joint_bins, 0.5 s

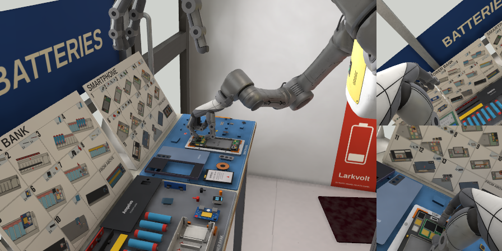R joints 24 25 -49 117 5 -86 70, 566 -72 880, 2 17 -99, 100 -8 1, 9, tips 17 33 122, 18 69 124, 7 47 80, -11 43 71. L joints 16 94 27 117 94 -94 33, 483 506 1346, 0 0 -100, -100 0 0, 104, tips 9 10 133, 25 -112 135, 6 -113 135, -11 -113 131. Torso joints 792. Base. Camera 299 1017 1464, 25 -87 -43, -96 -27 -1

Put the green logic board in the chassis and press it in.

127 128 128 129 125 129 128 30 127 125 128 128 132 128 128 128 128 128 128 128 128 128 128 128 128 128 128 255 128 128 128 128 128 128 128 128 128 128 128 128 128 128 128 128
